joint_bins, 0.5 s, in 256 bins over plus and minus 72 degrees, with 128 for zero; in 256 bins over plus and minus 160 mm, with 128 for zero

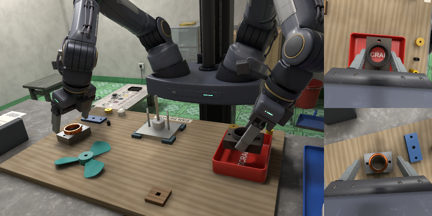R joints 0 55 14 74 -59 80 -44, 562 -233 72, -7 -46 -88, -99 15 0, 92. L joints -6 44 -35 86 35 64 51, 514 250 75, 0 -47 -88, -100 -1 0, 58. Torso joints 540. Base. Camera 1042 336 386, -80 -44 -40, -44 89 -9

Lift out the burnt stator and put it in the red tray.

129 133 126 128 126 123 131 212 132 134 131 128 131 123 124 105 128 128 128 128
